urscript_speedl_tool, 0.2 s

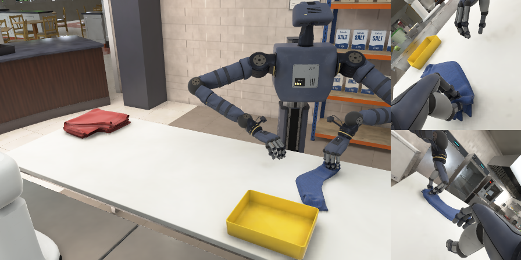R 348 726 1320, 31 88 -35, 58 -47 -66, 38, tips 15 20 124, 21 73 126, 4 73 125, -13 74 122, -28 76 109. L 563 752 1268, 1 100 1, 85 -2 53, 0, tips 15 -36 124, 22 -52 126, 4 -52 126, -13 -47 122, -27 -49 109. Base. Camera 783, -1 41 91, 100 4 0

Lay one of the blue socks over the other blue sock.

speedl(in_tool([0.000, 0.000, 0.000, 0.00, 0.00, 0.00]), a=5) # right
rq_move(153) # right
set_thumb([0.000, 0.000, 0.000]) # right
set_index([0.000, 0.000, 0.000]) # right
set_middle([0.000, 0.000, 0.000]) # right
set_ring([0.000, 0.000, 0.000]) # right
set_little([0.000, 0.000, 0.000]) # right
speedl(in_tool([0.001, -0.017, -0.044, -0.42, 0.00, 0.00]), a=5) # left
rq_move(255) # left
set_thumb([0.000, 0.000, 0.000]) # left
set_index([0.000, 0.000, 0.000]) # left
set_middle([0.000, 0.000, 0.000]) # left
set_ring([0.000, 0.000, 0.000]) # left
set_little([0.000, 0.000, 0.000]) # left
set_base([0.000, 0.000, 0.00])
